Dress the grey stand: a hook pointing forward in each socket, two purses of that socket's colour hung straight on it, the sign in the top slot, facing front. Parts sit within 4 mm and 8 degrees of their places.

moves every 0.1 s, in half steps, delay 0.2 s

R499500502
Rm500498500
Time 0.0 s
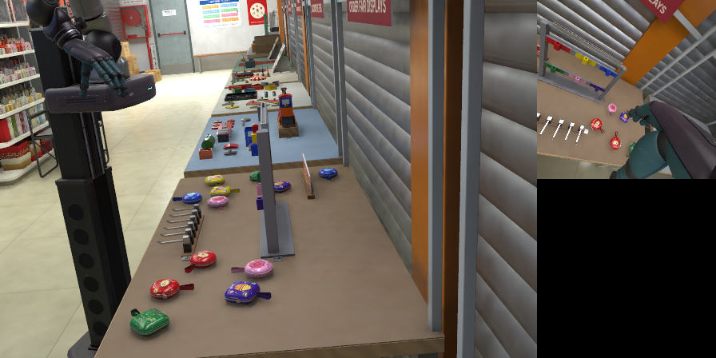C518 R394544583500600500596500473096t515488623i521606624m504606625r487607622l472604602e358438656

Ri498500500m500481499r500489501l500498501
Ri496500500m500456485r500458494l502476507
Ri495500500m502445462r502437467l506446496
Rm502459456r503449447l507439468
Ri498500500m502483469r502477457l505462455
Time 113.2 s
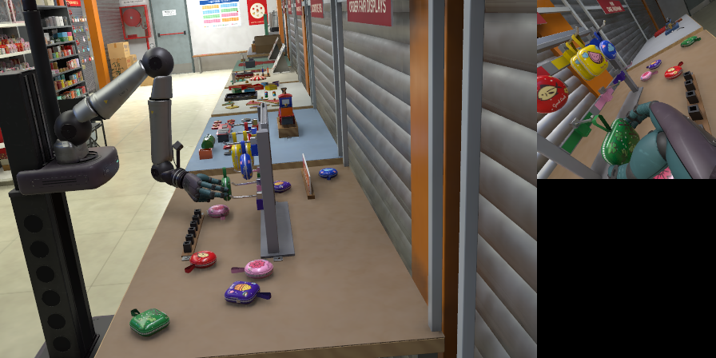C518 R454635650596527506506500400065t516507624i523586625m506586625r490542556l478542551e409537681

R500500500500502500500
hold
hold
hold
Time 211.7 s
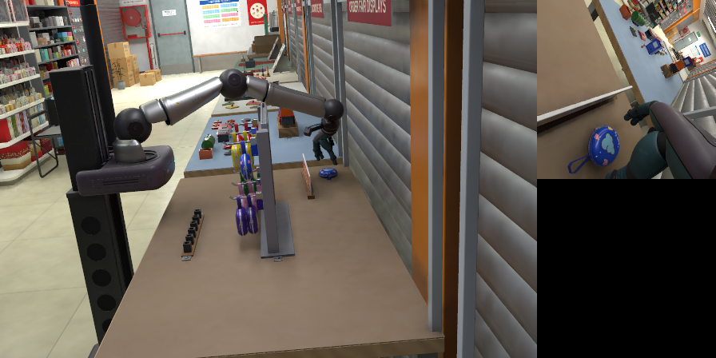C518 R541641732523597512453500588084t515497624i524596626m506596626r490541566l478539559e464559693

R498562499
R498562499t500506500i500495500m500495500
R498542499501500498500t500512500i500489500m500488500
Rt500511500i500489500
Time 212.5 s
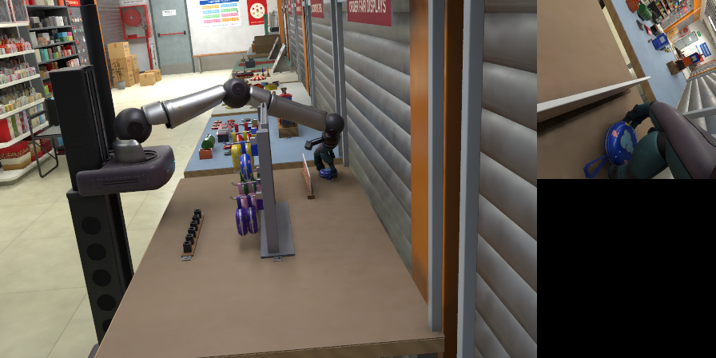C518 R541653733523597512453500588066t515506624i524587626m506587626r490541566l478539559e466567693

Rt502532494r500500497
Rt502530495i499482499m500482497r500500497l500500498
Rt502526496i499484499m500484497l500500498
R497482497t501521497i499488499m500488498r500500497l500500498
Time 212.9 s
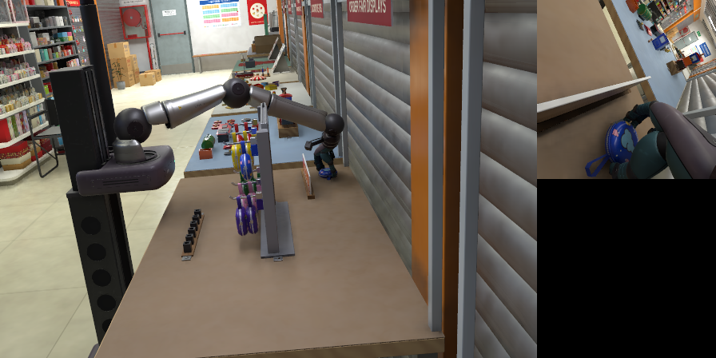C518 R541653732523596512453500588062t515510625i524587626m506587625r490541562l479539556e466567693

R497454492500502500500t501518498i499490500m500490499l500501498
R497418481500508496500t501516499i499492500m500492499r499501497l500501498
R495388461502518490500t501514499i499493500m500493499l500501498
R491372441504532482500t501513499i499493500l500501498
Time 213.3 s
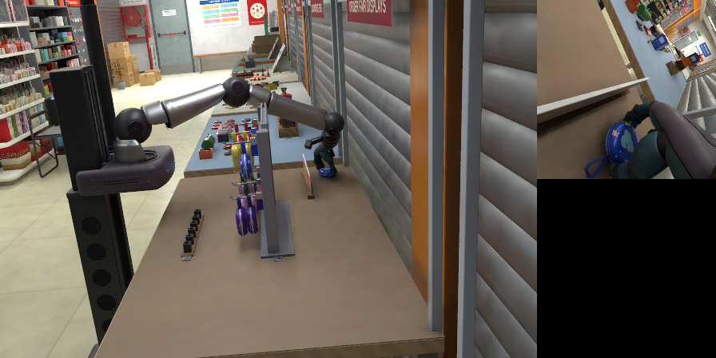C518 R541651732523597512453500588062t515509625i524586626m506586625r491540559l479540554e465565693

R486368426505550474500t501515499i499492500m500492499r500501498
R482370420505564467500t501517499i499491500m500491499l500501499
R480376417506574466500t501518499r500501499e386344481
R478380412506580466500r500501499
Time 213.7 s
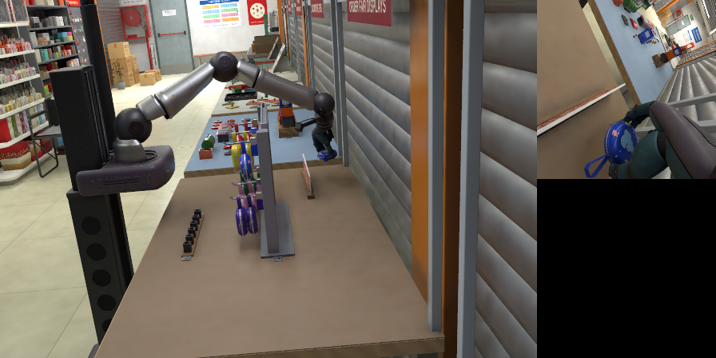C518 R541630724534594509469502595063t515509625i524587626m506586625r490541557l478541552e456541693

R475384408507584468500t501518498
R473386407508584471500t501519498i499490500m500490499
R474390406509584474500t501520498
R475398408510582478500i499490499
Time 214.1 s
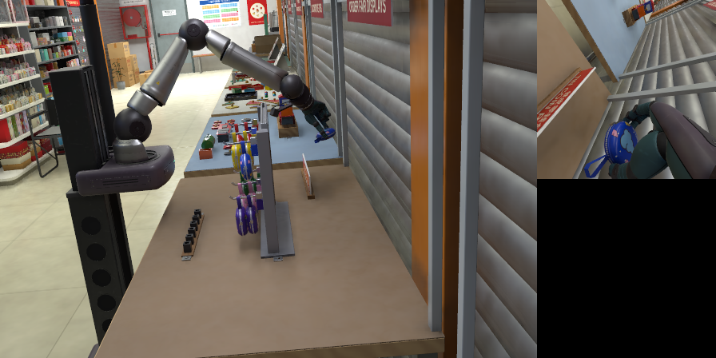C518 R539608708554584492516499599063t515509625i524586626m506586625r490543556l478542551e436515690

R474408414511576485500t501519498
R478424429511564490500
R483442444510548493500e457474457
R490456458506536496500t501516499i499492500m500492499e477480444
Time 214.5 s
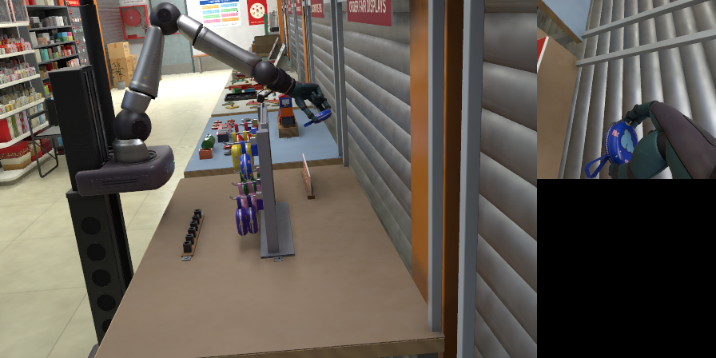C518 R534590692555578469561488578062t515509625i524586625m506586625r490543556l478542551e417503684

R491464466505528498500t501515499i499493500e487484444
R489468469505524498500e486488457
R488464467507528499500t501514499m500493499
R484454452512538499500
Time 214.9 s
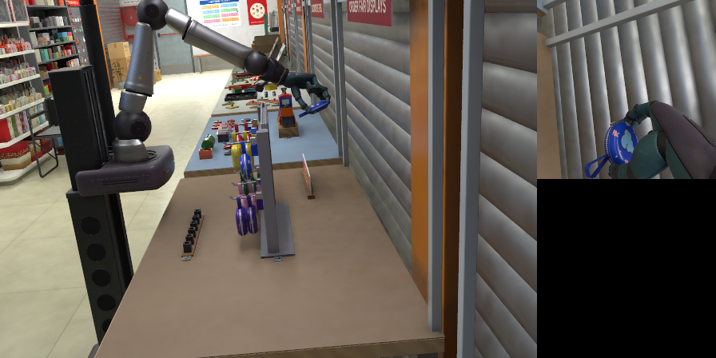C518 R532581683548578460578482559063t515509625i524586625m506586625r490543556l478542551e411499676

R478436431520552500500
R469422412527564503500
R462412398534572506500
R455412389541576511500
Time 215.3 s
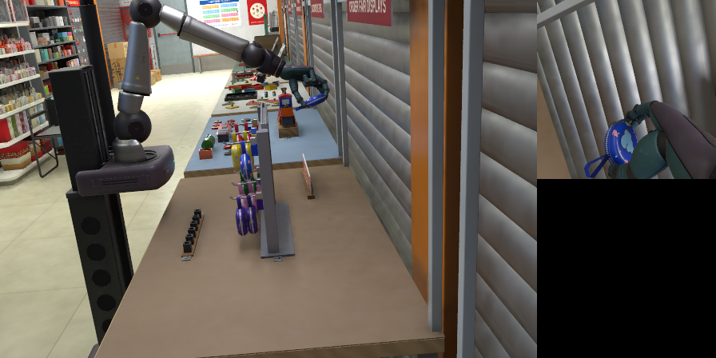C518 R529573675539581455589478539063t516508625i524586625m506586625r490543556l478542551e407497670

R450416384545574511500
R445420382549572513500
R438426377553570512500
R432432376558568512500
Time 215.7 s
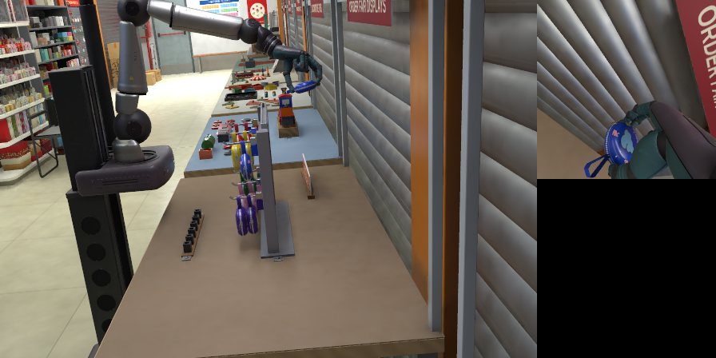C518 R521559657516592464598480491063t516508625i524586625m506586625r490543556l478542551e400495665

R424444373559568510500
R417454376561566509500
R410464376562564508500
R402478379564562504500
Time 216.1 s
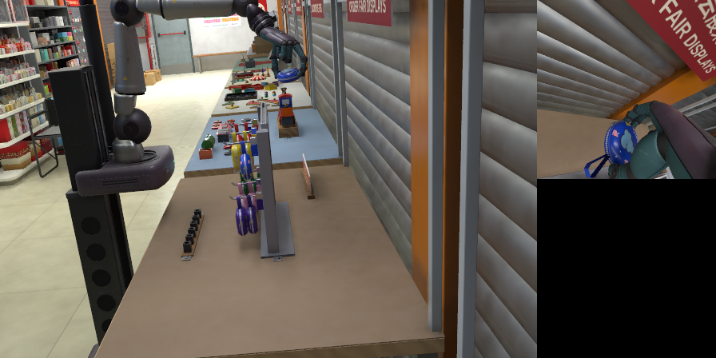C518 R509547636500600494585497448063t516508625i524586625m506586625r490543556l478542551e396494662

R396492383564562499500
R389510388563562495500t500515499
R386524396564562493500
R383542403563562490500
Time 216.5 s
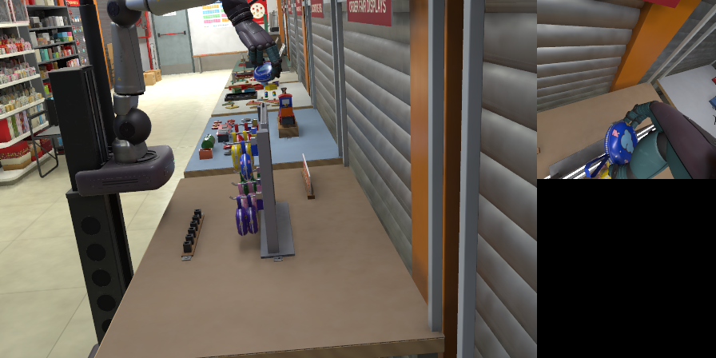C518 R492543616502595533559525423063t516508625i524586625m506586625r490543556l478542551e394494660

R383556414561562485500
R382572425558564482500
R384586436555566478500
R390598447551568474500
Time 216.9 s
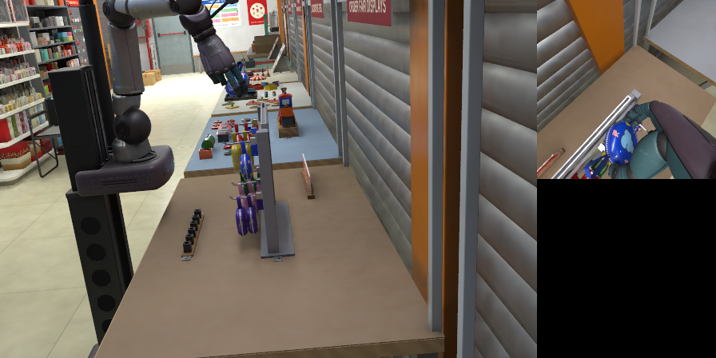C518 R473548600526575561531554421063t515508625i524586625m506586625r490543556l478542551e393494658

R398610460546570470500
R408620471541570466500
R422632483533572464500
R451638492526568466500
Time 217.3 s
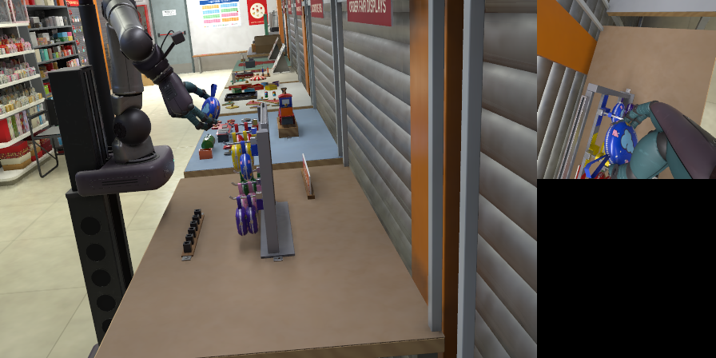C518 R455564590562547563511574434063t515508625i524586625m506586625r490543556l478542551e392494657

R488638501517560470500
R526620505510548478500
R556584507504532486500
R562546508
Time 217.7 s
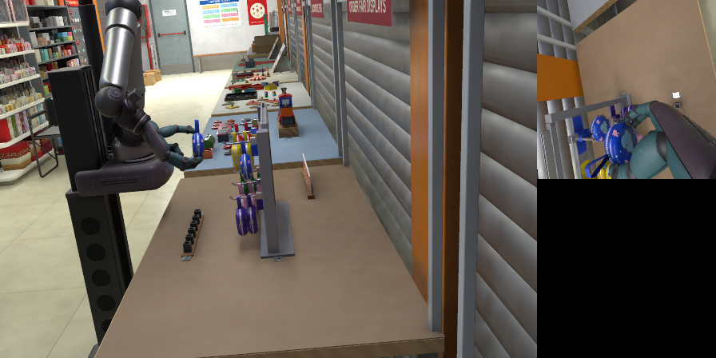C518 R446586587591520538504584446063t515508625i524586625m506586625r490543556l478542551e398495650

R543516506501506498500
hold
hold
hold
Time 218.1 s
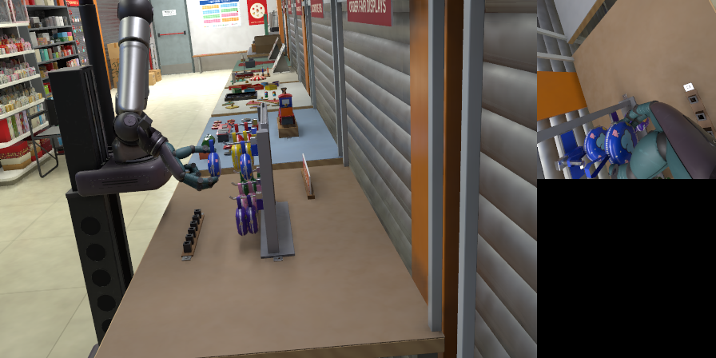C518 R456598587596514525502585447063t515508625i524586625m506586625r490543556l478542551e407498644

R500500500
R503500499
R511500500500498500500
R519500502
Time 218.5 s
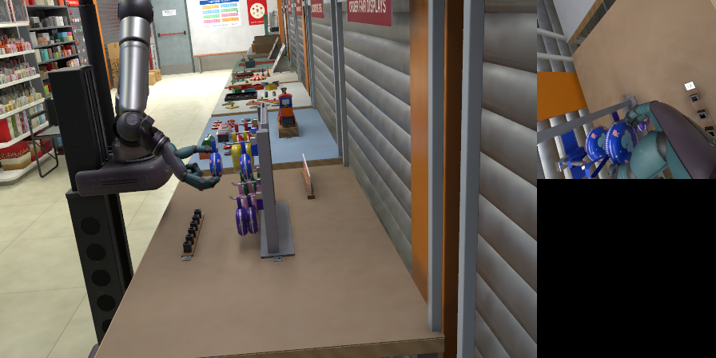C518 R456598587596514524501585447063t515508625i524586625m506586625r490543556l478542551e406498645

R527498503
R530498502
R530500500
R529502499501500498500
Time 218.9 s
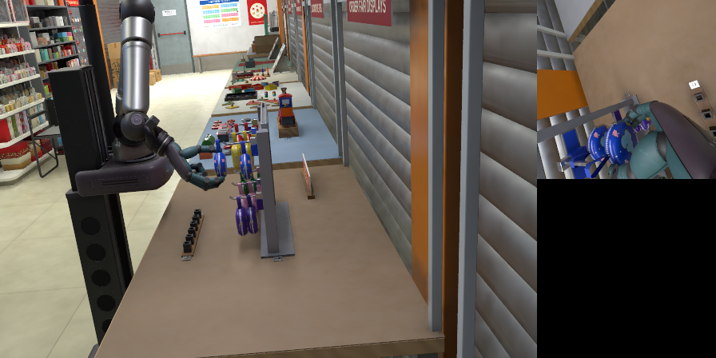C518 R460598588596514525502585447063t515508625i524586625m506586625r490543556l478542551e407498644

R526506500500500496500
R525510502500500496500
R523512501501500494500
R519512502
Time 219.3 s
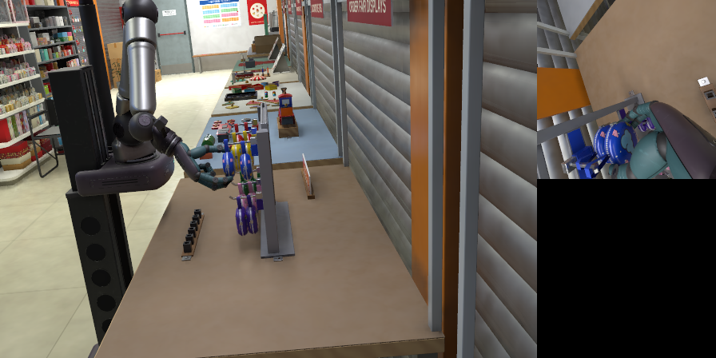C518 R465598588596513525503585447063t515508625i524586625m506586625r490543556l478542551e409498644

R511510500500500496500
hold
R500504500
Rt500508499i499496500m500496499
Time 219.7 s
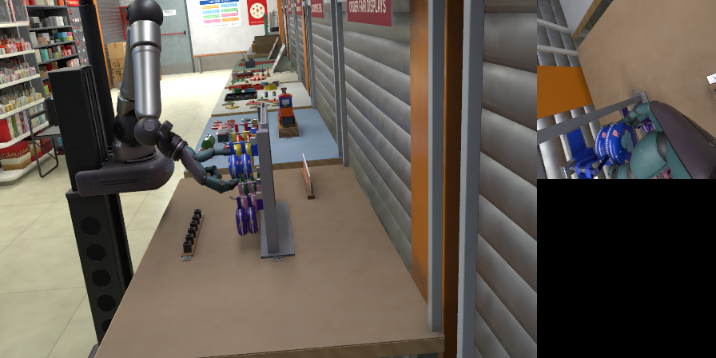C518 R468600588596510525505585447063t515508625i524586625m506586625r490543556l478542551e413500641

R497502501t500501500i500499500m500499500
Rt500498500i500502500m500502500
Rt500497500i500504500m500504500
Rt500493500i500508500m500508500r500499502l500499501
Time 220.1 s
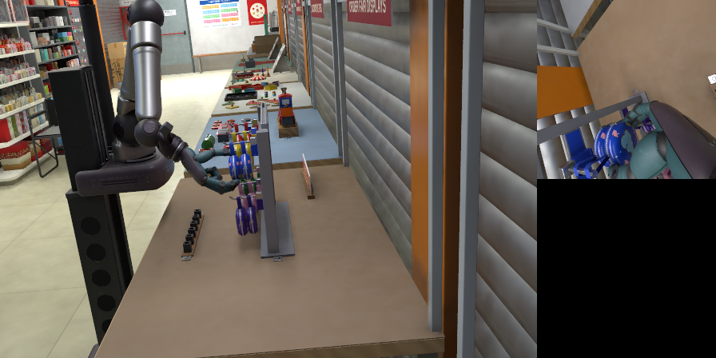C518 R468601588596510525505585447065t515507624i524587625m506586625r490543556l478542551e414501641

Rt500493500i500506500r500499504l501498503
Rt500495500i500503500m500504500r500498507l501498506
Rt500499500r500499506l501499504
hold
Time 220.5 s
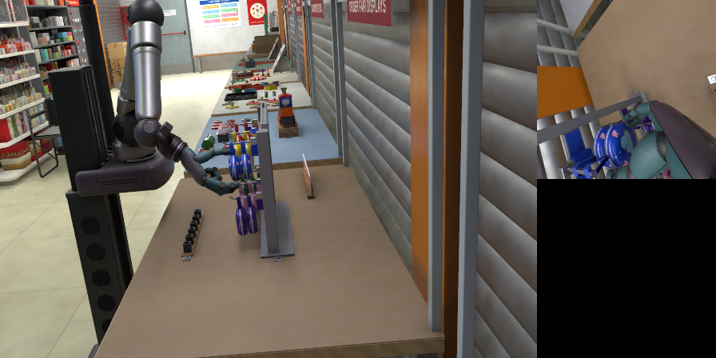C518 R468601588596510525505585447079t515500624i524594625m506594625r490541559l478540553e414501641

Rr500500502l500500502
Rr500500502l500499502
Rr500500502l500500502
Rr500500502l500500502
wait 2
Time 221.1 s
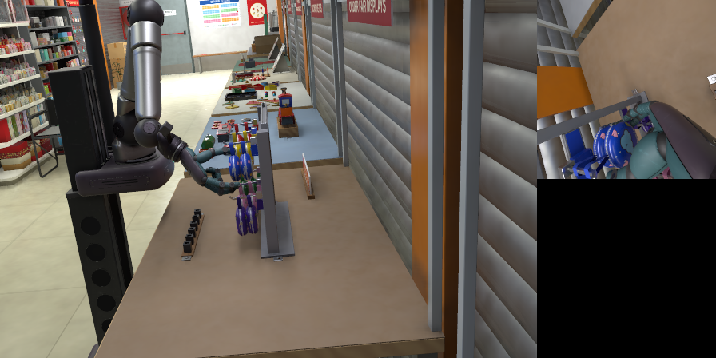C518 R468601588596510525505585447080t515500624i524594625m506594625r490540565l478539559e414501641

hold
hold
R497500501
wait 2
R474498500
R445494500t500506500i500494500m500494500
R413478504503496499500t500512500i500488500m500488500
R402458514505490498500t500512500i500488500m500488500
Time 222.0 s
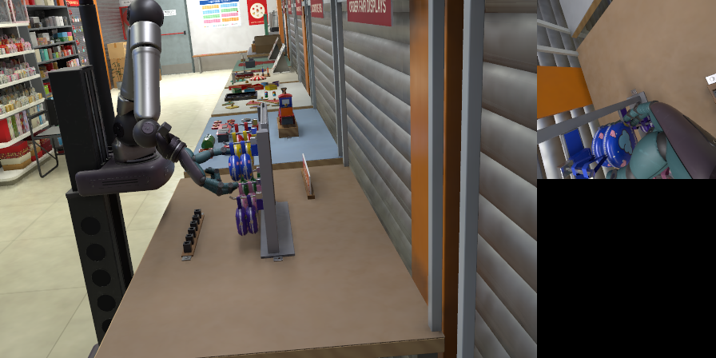C518 R466601588596510525505585447079t515500624i524594625m506594625r490540566l478539560e414500641

R417424531512478497500t500511500i500488500m500488500
R446398548518466495500t500510500i500488500m500488500
R483380564520452494500t500510500i500490500m500490500
R510378572521444492500t500508500
